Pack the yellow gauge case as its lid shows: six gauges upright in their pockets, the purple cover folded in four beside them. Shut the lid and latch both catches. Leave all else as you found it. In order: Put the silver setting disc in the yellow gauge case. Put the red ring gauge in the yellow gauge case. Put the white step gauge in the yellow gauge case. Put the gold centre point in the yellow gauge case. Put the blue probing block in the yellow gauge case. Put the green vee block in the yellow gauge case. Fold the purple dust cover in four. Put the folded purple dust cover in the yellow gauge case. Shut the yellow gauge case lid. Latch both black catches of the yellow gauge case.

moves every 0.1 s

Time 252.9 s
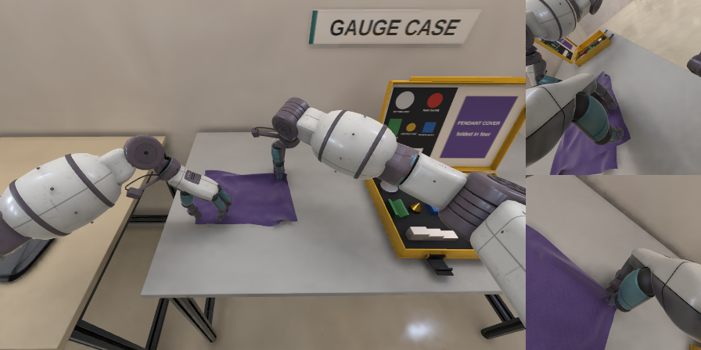C545 R514639395501596470499530596000t522544654i530562655m510559653e605586313 L461641351504600500400504500045t521475653i530409655m505409655e357594272 E500545

L500514500
L500513500
L500509500
hold
hold
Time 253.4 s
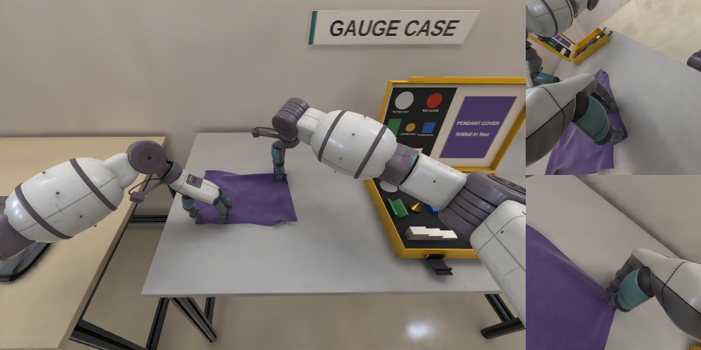C545 R514639395501596471499529596000t522544654i530562655m510559653e605586314 L461644351503600501400503500045t521475653i530409655m505409655e357595272 E500545

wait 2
Li500501500m500501500
L502506500t500497500i500504500m500504500
L503506500t500496500i500505500m500505500
L503506500t500499500i500505500m500505500
L503506500t500501500i500505500m500505500
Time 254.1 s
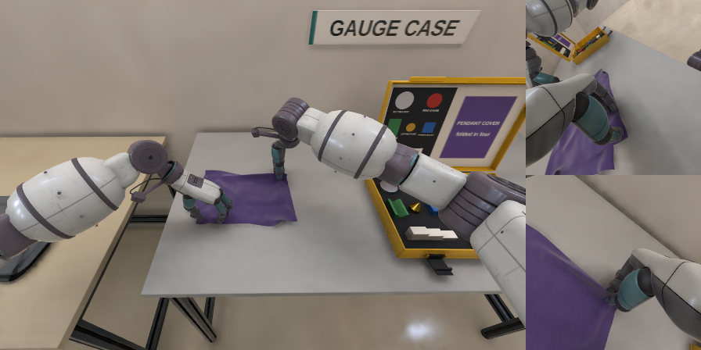C545 R514639395501596471499529596000t522544654i530562655m510559653e605586314 L461644351503600501400503500040t521474653i530414655m505413655e358595273 E500545

L504506500i500505500m500505500
L504505500t500499500i500505500m500505500
L503505500t500499500i500506500m500505500
L503506500i500506500m500505500
L503506500i500506500m500506500
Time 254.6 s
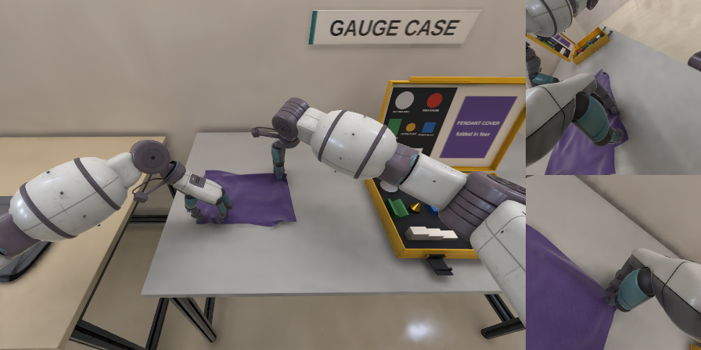C545 R514639395501596471499529596000t522544654i530562655m510559653e605586314 L463644351503600500400503500036t521478653i530422655m505421655e358596273 E500545

L503506500i500506500m500506500
L503506500i500506500m500506500
L503506500i500506500m500506500e500500499
L503506500i500506500m500506500
L503506500i500506500m500506500
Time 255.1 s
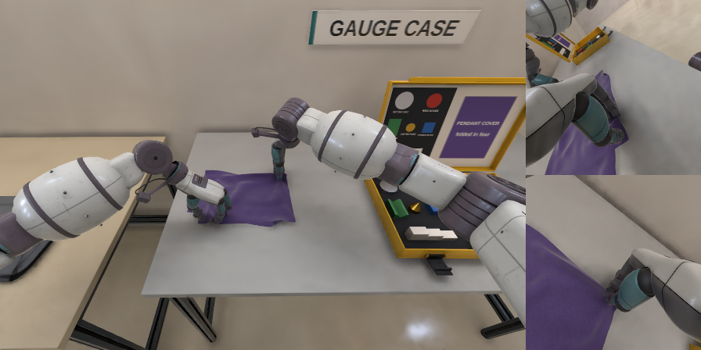C545 R514640395501596471499529596000t522544654i530562655m510559653e605586314 L464645351503600501400503500028t521479653i530431655m505430655e359595274 E500545

L503506499i500507500m500506500
L503506499i500507499m500506500
L503506500m500506500
L503506500t501486499i500506498m501502499
L503506500t503471495i499514494m501505496
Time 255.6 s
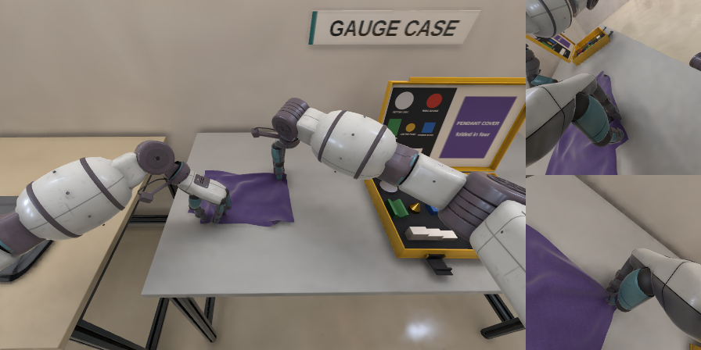C545 R514640395501596471499529596000t522544654i530562655m510559653e605586314 L466645351503600501400503500017t521477653i530440654m506439654e360596275 E500545

L503505499t504459489i498521490m501509494
Lt504464488i499519490m501511495
Lm501509496
L501504500t504467488
L500503500t504467488
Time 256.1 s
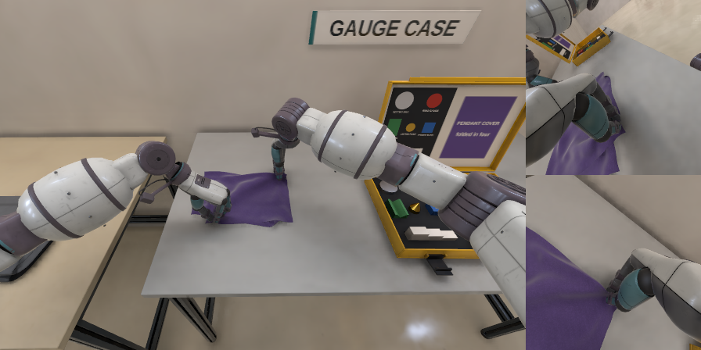C545 R514640395501596471499529596000t522544654i530562655m510559653e605586314 L466645351504600501400504500000t521462652i529444653m509444651e360596275 E500545

L499496502
L497487504t504467487
L495479507t504467487
L494476507
L495477506
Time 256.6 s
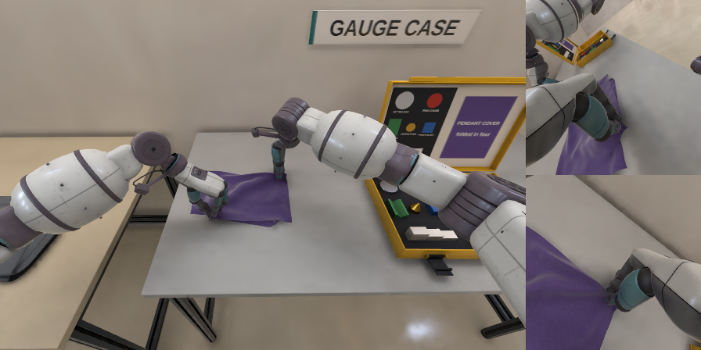C545 R514640395501596470499530596000t522544654i530562655m510559653e605586313 L465638353504600500400504500000t521461652i529444653m509444652e359594276 E500545

L496481505
L497488504
hold
hold
hold
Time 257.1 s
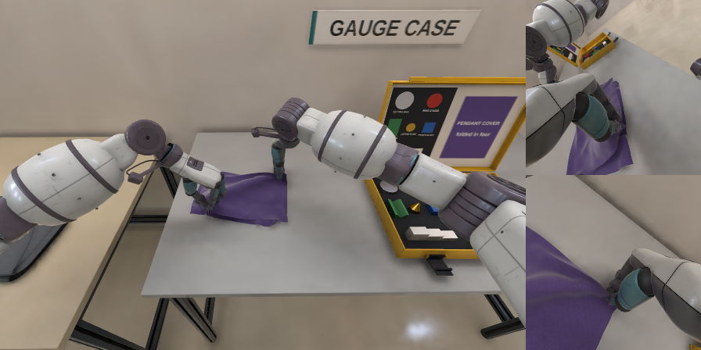C545 R514640395501596470499530596000t522544654i530562655m510559653e605586313 L464632354504600500400504500000t521461652i529444653m509444652e359592277 E500545

hold
hold
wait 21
L497505503500503500500
L494510507500506500500
L492514510500508500500
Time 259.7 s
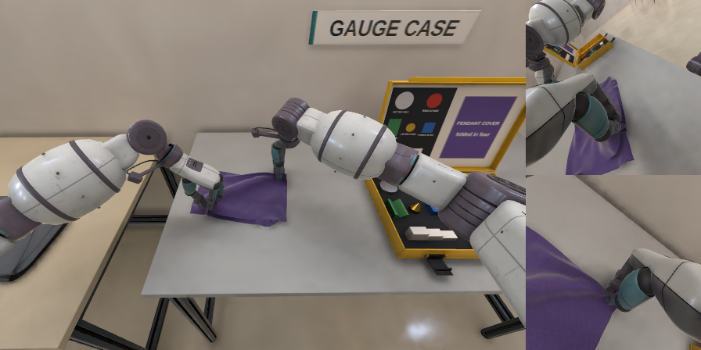C545 R514640395501596470499530596000t522544654i530562655m510559653e605586313 L462635356504600500400504505000t521461652i529443653m509444652e360593278 E500545

L493515510500508501500
L495516506500506499500
L497516502500504498500
L499516498499502496500e500506496
L501514496499501496500e499505495
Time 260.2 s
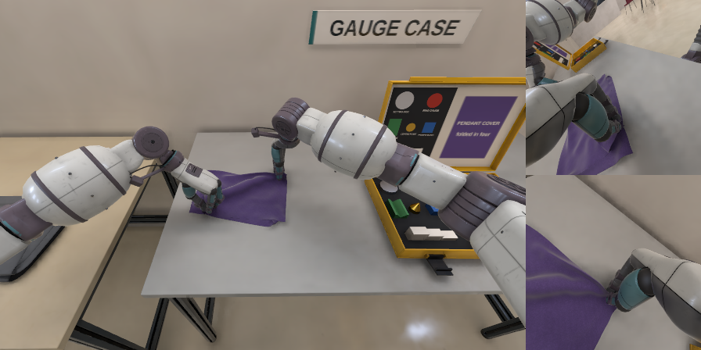C545 R514640395501596470499530596000t522544654i530562655m510559653e605586313 L460643358508600499401508513000t521461652i529443653m509444652e362596278 E500545

L501510497500500497500
hold
hold
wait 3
Lt504468488
R500500502t503532487i499482492m497494496 L499502500t503473491i500514493m498503498
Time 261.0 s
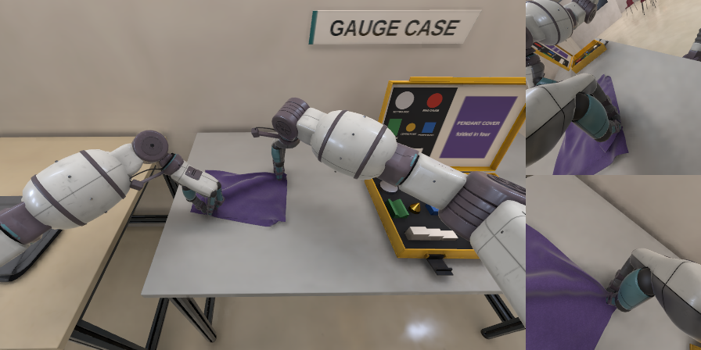C545 R514640395501596470499530596000t522544654i530562655m510559653e605586313 L461644357510600499401510513000t521461652i529443653m509444652e362596277 E500545

Rt500508496i500504499m496513501 L497502500t501493498i501488502m497484502
R500499503t499481500i501526501m497533502 L496502500t500515502i501466503m499468504
R500499503t500472501i503531501m498538503 L496502500t500524502i502462501m498466503
R500499503t500471501i501526500m499527500 L497502500t500528502i501470500
R500500502t500486500i500516499 L496503501t500524500m499486499
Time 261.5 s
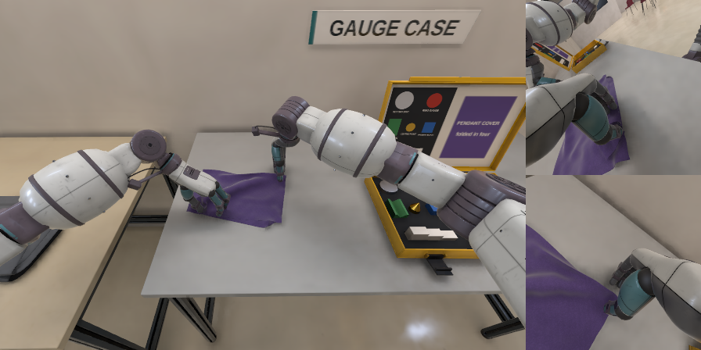C545 R514639396501596470499530596052t521521654i530592656m506596656e604586314 L459644358510600499401510513047t521475653i530406655m506409655e361596277 E500545

R499500503t500496499i500507499m500503499 L495504501t501518499i500496500
R499498503 L495504501t501514499
R499489502501497500500t500501500 L496504501499500499500
R500478501502492501500 L496504500t501505500
R500470500502489501500 L496504500t500502501
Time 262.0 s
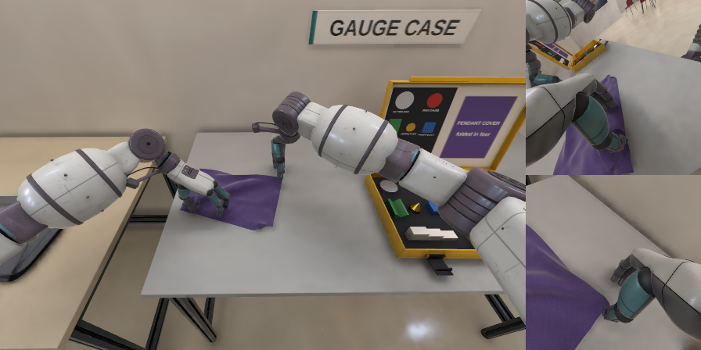C545 R514635397502596472495528596061t521518653i530599655m506599655e605584314 L458644358509600499401509513068t522490652i530402655m506402654e361596277 E500545

R499470498502488501500 L495504500t500500501
R498476494503487501500e511487499 L495504501t501500501
R498485488503485501500 L495505501t501499501
R498493483502483502500 L496505501t501500501
R498498479502482503500 L496505500t500500501
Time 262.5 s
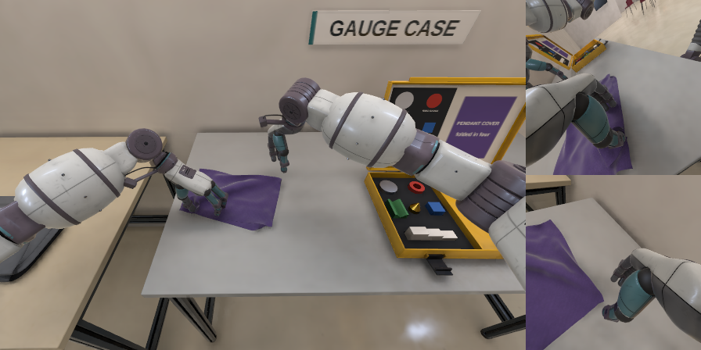C545 R514625393506597478471523593060t521518653i530599655m506599655e611580313 L456644358509600499401509513062t522484653i530402655m506402654e360595276 E500545

R498500478502482503500 L496505501
R498501477503482503500 L496503501t500502501
R497501477503482503500 L498494500
R498502477502482503500 L499484500
R498501477502482504500 L500475503500500499500t500502500
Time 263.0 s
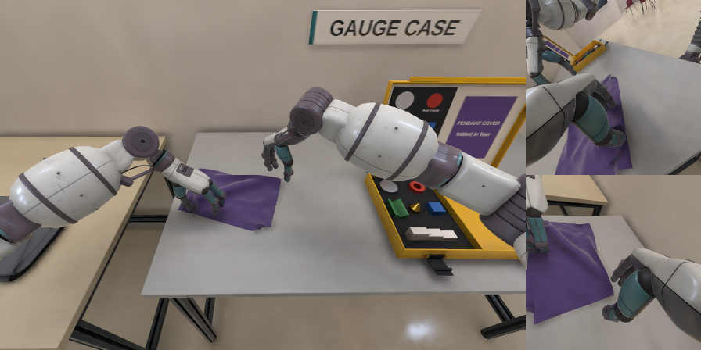C545 R513625381508599486442516580060t521518653i530599655m506599655e620582306 L455641358510600499401510513062t521484654i530402655m506402654e360594276 E500545

R499501477502482504500 L501472507500500500500t500499499
R499501477503482503500e515499489 L504475517500500501500t500498499
R498501477502482503500 L507480528500499502500
R498502477502481503500 L510487537500498502500e521494531
R498502478502481503500 L511491543500498503500e525493533
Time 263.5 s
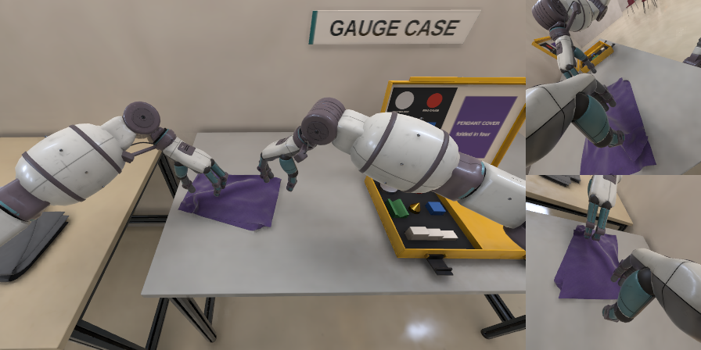C545 R512625370506600494419509557060t521518653i530599655m506599655e627582300 L457629368508600499401508512061t522483653i530402655m506402654e365591285 E500545

R493502479502482503500 L515494543501498503500e529494534
R486502481502482504500 L521496540501498503500e532496533
R472504484501482504500 L529499534501498503500e533498531
R461505487501482504500 L535500528e533499529
R451506491501483504500 L540502520501499501500e531501524
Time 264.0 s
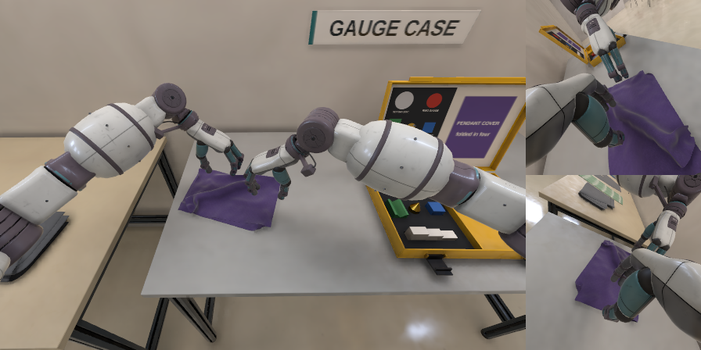C545 R501626361501600500404502529060t521518653i530599655m506599655e624585301 L469628387504600499400504509061t522483653i530402655m506402654e381589302 E500545

R449506494501484503500 L541503513e528502519
R456505495500487503500 L536503507
R468503496500491502500 L528502503
R483502498500495502500 L516501501
hold
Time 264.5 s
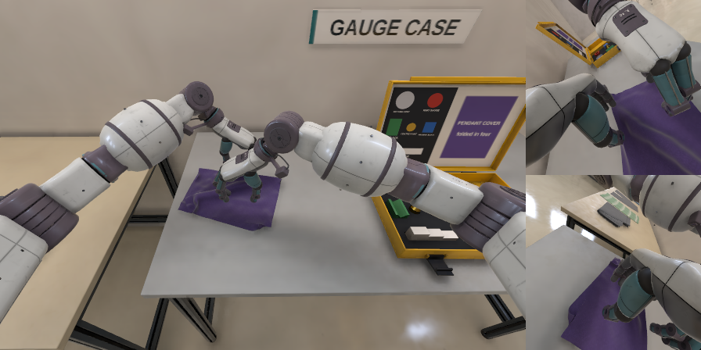C545 R482628358498600500400498509060t521518653i530599655m506599655e610589309 L485629391503600499400503509061t522483653i530402655m506402654e392590309 E500545

R500500500
hold
hold
R491508499500503500500 L492510499500502500500
R481517497500505501500 L485520498500504499500
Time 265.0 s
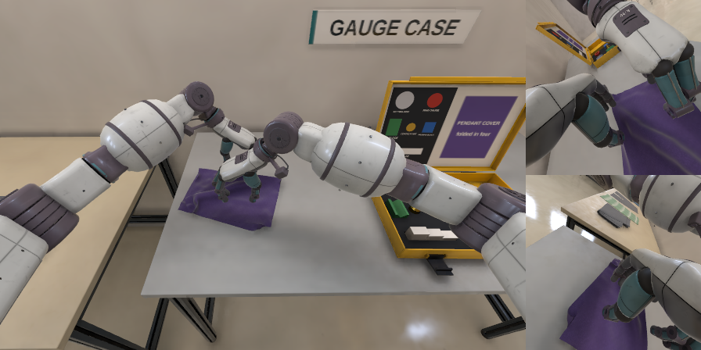C545 R481629358497600500401497510060t521518653i530599655m506599655e609590309 L484629391503600500401503510061t522483653i530402655m506402654e391590308 E500545

R473525495500506501500 L479528497500505499500
R473525496501507501500 L479528498500506499500
R481522496 L486524499
R491518498501503500500 L494519499
R498515500 L500515499500501500500
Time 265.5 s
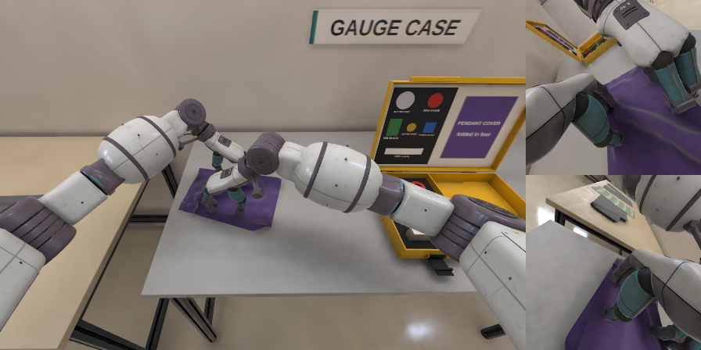C545 R471640357496600501402496518060t521518653i530599655m506599655e603597309 L476642390505600499401505517061t522483653i530402655m506402654e390595304 E500545

R500514499 L501513500
R501510499 L500510500
Lt500499500
R500508501
Rt502499501
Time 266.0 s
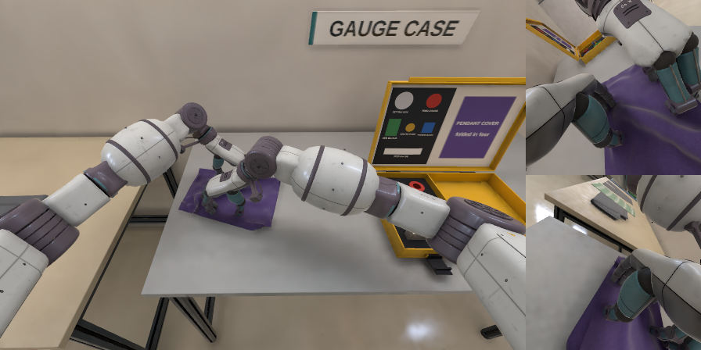C545 R470642357497600502402497519060t520518653i530599655m506599655e602598309 L476644390504600500402504517061t521483653i530402655m506402654e391596305 E500545

hold
Rt501503500i500496500m500496500 Lt500496500i500504499m500503500
Rt501505500i500495500m500495500 Lt500495500i500506499m500505500
Ri500495500m500495500 Li500505500
Ri500495500m500495500 Li500504500m500504500
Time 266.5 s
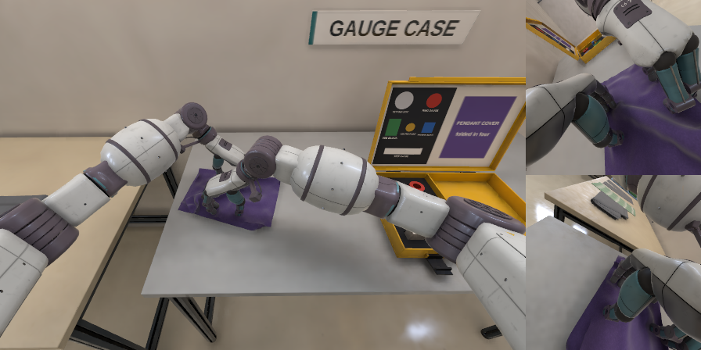C545 R470642357497600502402497519055t520519653i530595655m506594654e602598309 L476644390503600500402503517055t521481653i530407654m506406654e391596305 E500545

Ri500495500m500495500 Lt500496500i500504500m500504500
Rt501505500i500495500m500495500 Lt500495500i500505500m500504500
Ri500494500m500495500 Lm500504500
Rt501506500i500494500m500495500 Lt500495500i500504500m500504500
Ri500494500m500495500 Lt501495500i500504500m500504500
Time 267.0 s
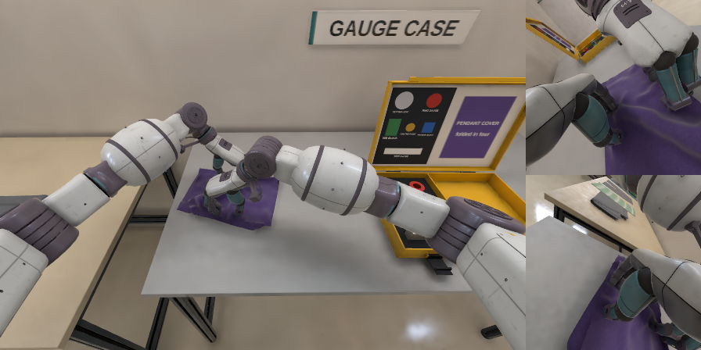C545 R470642357497600502402497519046t520520653i530587655m506586655e602598309 L476644390503600500402503517047t521479653i530413654m506412654e391596305 E500545

Rt501506500i500494500m500495500 Lt501495500i500504500m500504500
Rt501506500i500494500m500495500 Lt501495500i500504500m500504500
Rt501506500i500494500m500495500 Lt500495500i500504500m500505500
Rt501507500i500494500m500495500 Lt500495500i500504500m500505500
Rt501507500i500494500m500495500 Lt500494500i500504500m500505500
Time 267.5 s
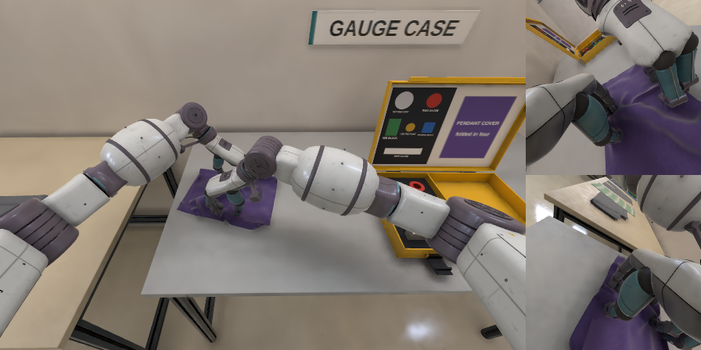C545 R470642357497600502402497519034t520524653i530579655m506578655e602598309 L476644390504600500402504517037t521476653i530419654m506418654e391596305 E500545

Rt501507500i500493500m500495500 Li500504500m500505500
Rt501507500i500493500m500495500 Lt501494500i500504500m500505500
Rt501508500i500493500m500495500 Lt501494500i500504500m500505500
Rt501508500i500493500m500495500 Lt501494500i500505500m500505500
Rt501508500i500492500m500495500 Lt501494500i500505500m500505500
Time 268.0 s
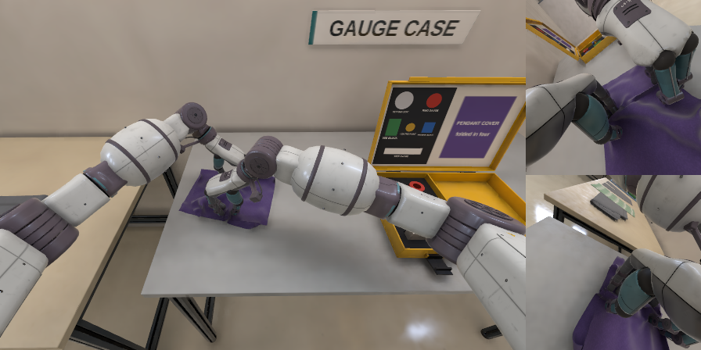C545 R470642357496600502402496519018t520532654i530570656m506571655e602598309 L476644390504600500402504517025t521471653i530425655m506426655e391596305 E500545

Rt501508500i500492499m500495500 Lt500494500i500505500m500505500
Rt501508500i500492499m500494500 Lt500494500i500505500m500505500
Rt501503499m500494499 Lt500494500i500505500m500505500
Rm500494499 Lt501494500i500505500m500505500
Rt502517495i500490496m500496497 Lt501494500i500505500m500505500
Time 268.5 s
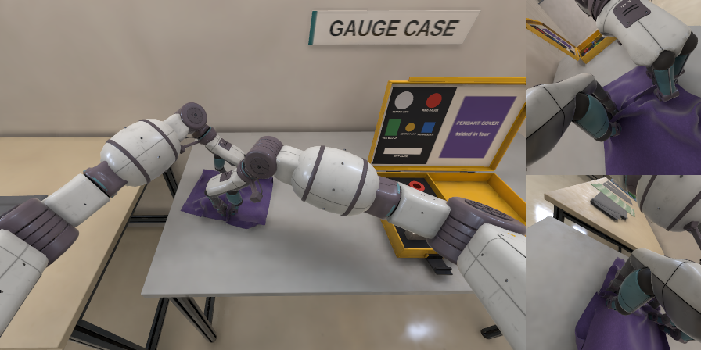C545 R470642357496600502402496519004t520537653i530561654m506563654e602598309 L476644390504600500402504517011t521464653i530433655m506433655e390596305 E500545

Rt504531490i499482492m501493495 Lt501494500i500506500m500506500
Rt506541484i498476488m501490494 Lt500498500m500503500
Lt502484496i500511496m500505497
Lt503470490i499519492m501510495
Ri498477488 Lt505461484i498524488m501513493
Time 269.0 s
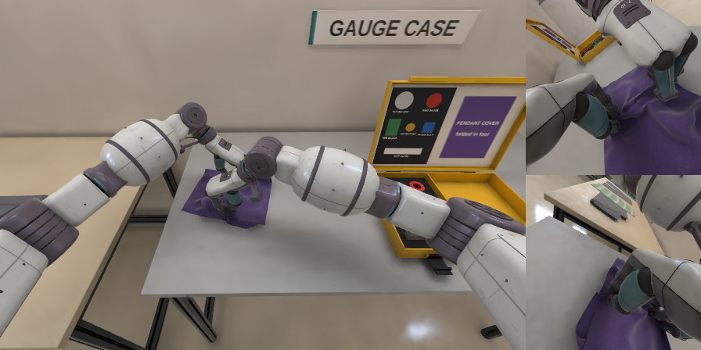C545 R470642357496600502402496519000t521540653i530560654m505563654e602598309 L476644390504600500402504517000t521459653i530439654m506439654e390596305 E500545

hold
Rt505539484m501488494 Lt505463484i499524488
Lt505463484m501511494
Lt505462484i498525488
hold
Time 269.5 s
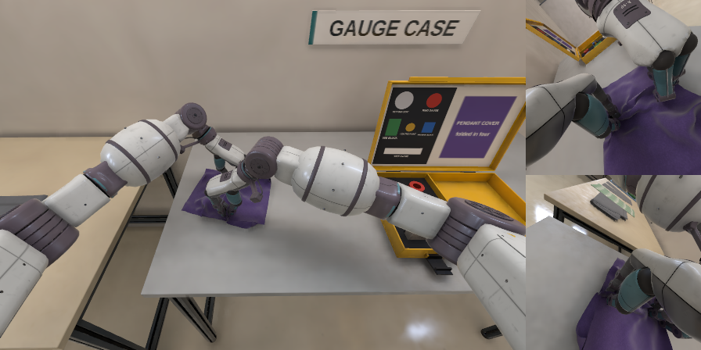C545 R470642357496600502402496519000t520541653i530561654m503562654e602599309 L476644390505600500402505517000t521457653i530439654m504442653e391596305 E500545

hold
Lt505461483
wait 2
R501503500e502497500 L499501501e497497500
R501495501 L499493501
R500486501 L499483501
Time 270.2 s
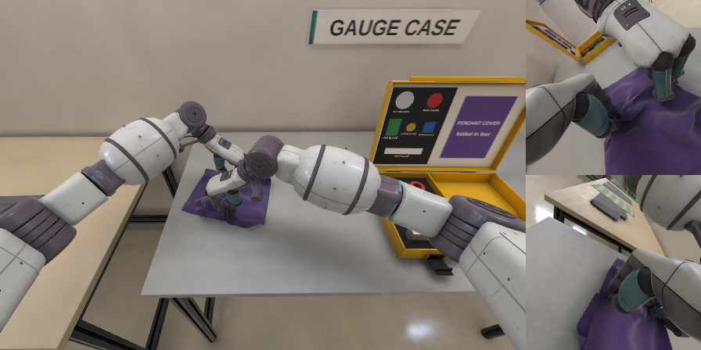C545 R471641356496600501402496519000t520542653i530561655m503562654e603597308 L476643390505600499402505517000t521458653i530440654m504443652e390595304 E500545

R500477500 L500475500
R500474499t505539484 L500472499
R500475499 L501473499
R500477500 L500476500
R500479501499500500500m504488494 L499478501
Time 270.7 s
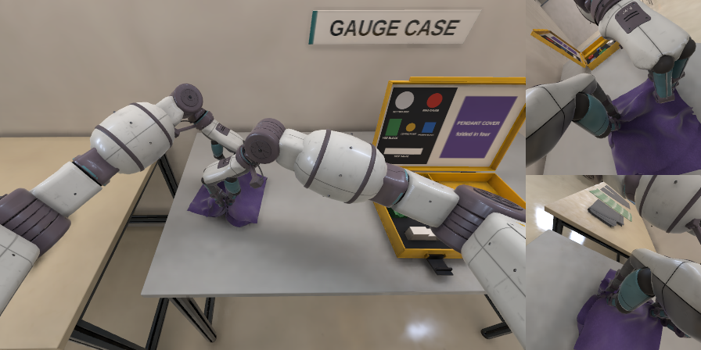C545 R471629357496600502402496519000t521542653i530562655m504562654e603593311 L476629390505600499402505517000t521458653i530440654m504443652e389591306 E500545

R500485501 L499484501
L500492500
R500499500
hold
hold
hold
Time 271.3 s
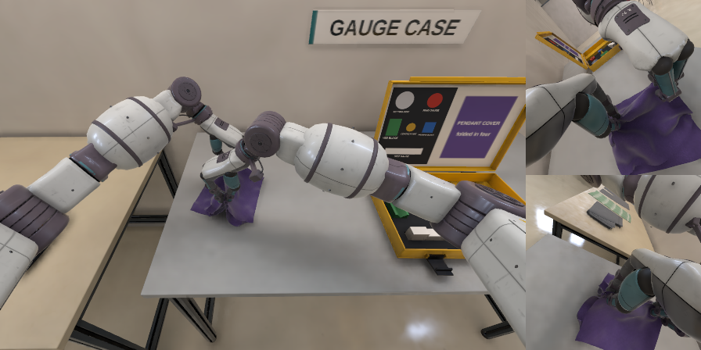C545 R471626357496600501402496519000t521542653i530561655m509562654e603591312 L476626390505600499402505517000t521458653i530440654m504443652e388589307 E500545

R502489500500499500500 L502490500500499500500e498492503
R504477501 L503478501
R506466502500499500500e504481507 L504468502
R506465502500498500500e504480507 L505467502500499500500
R509463503500497500500e505479507 L507466503500498501500
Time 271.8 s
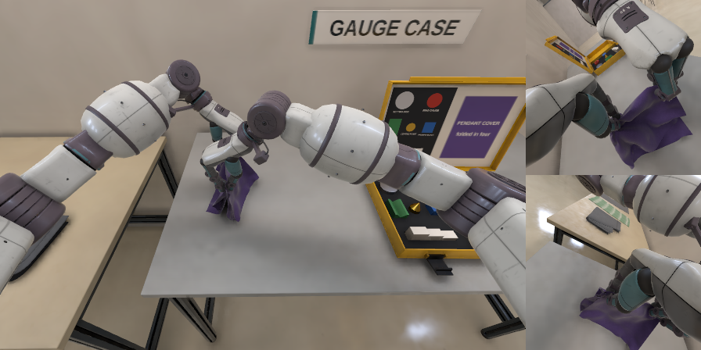C545 R473613357496600501401496516000t521542653i530562655m509562654e604585314 L478613391505600500401505516000t521458653i530440654m504443652e388584309 E500545

R511463504500497500500 L509465505500497501500
R517465506499497500500 L513468505500497500500
R522467508499496500500 L517468507500496500500
R528471510499495499500 L522470509500495500500
R531474510500494499500 L525471511500495501500
